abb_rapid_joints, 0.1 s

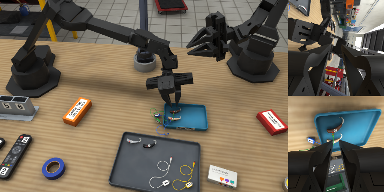R joints 71 42 61 -15 63 87, 299 71 57, 30 17 -94, 16 96 23, 13. L joints 46 -19 137 107 34 149, 252 115 247, 18 -96 -23, 1 -23 97, 22. Camera 826 -71 633, -71 6 -71, 9 100 -1
T_ROB_R: MoveAbsJ [70.6,41.6,61.0,-14.6,62.5,86.7], vmax, fine, tool0;
T_ROB_R: g_MoveTo 12.8;
T_ROB_L: MoveAbsJ [45.7,-19.4,136.5,107.0,34.4,148.9], vmax, fine, tool0;
T_ROB_L: g_MoveTo 21.6;

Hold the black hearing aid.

T_ROB_R: MoveAbsJ [66.2,39.9,59.2,-2.1,68.8,87.8], vmax, fine, tool0;
T_ROB_R: g_MoveTo 20.0;
T_ROB_L: MoveAbsJ [45.7,-19.4,136.6,107.0,34.5,148.6], vmax, fine, tool0;
